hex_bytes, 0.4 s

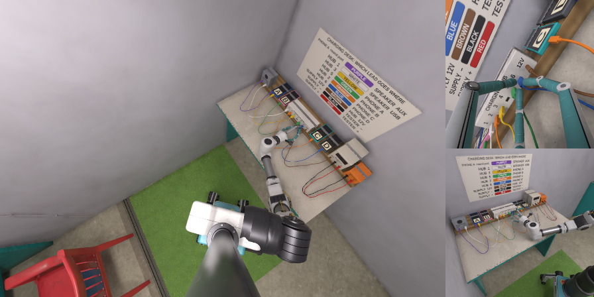R 508 1075 563, 84 20 51, -17 98 -10, 13, tips 0 -13 200, 11 7 199, -11 6 199. Base. Camera 1142, 0 93 36, 100 0 0

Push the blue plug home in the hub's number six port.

80283B81680A809800EBE80080080080080080080280C80D800800800
